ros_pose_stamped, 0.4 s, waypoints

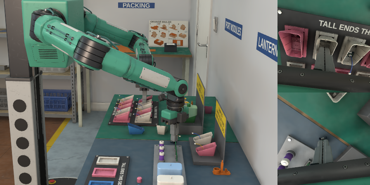R 610 -373 823, 0 0 -100, 69 73 1, 1. L 469 52 837, 0 0 -100, 2 -100 0, 0. Base. Camera 559 -1728 1382, -6 96 -27, 100 7 1
right_pose: {position: {x: 0.6100, y: -0.3725, z: 0.8234}, orientation: {x: 0.370, y: 0.929, z: 0.003, w: 0.001}}
right_gripper: {position: 0.0005}
left_pose: {position: {x: 0.4687, y: 0.0518, z: 0.8371}, orientation: {x: -1.000, y: -0.008, z: 0.002, w: 0.000}}
left_gripper: {position: 0.0003}
base: {forward: 0.0000, left: 0.0000, turn_left: 0.000}

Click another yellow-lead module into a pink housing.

right_pose: {position: {x: 0.6097, y: -0.3726, z: 0.8237}, orientation: {x: 0.370, y: 0.929, z: 0.003, w: 0.001}}
right_gripper: {position: 0.0000}
left_pose: {position: {x: 0.4674, y: 0.0520, z: 0.8239}, orientation: {x: -1.000, y: -0.008, z: 0.003, w: 0.000}}
left_gripper: {position: 0.0000}
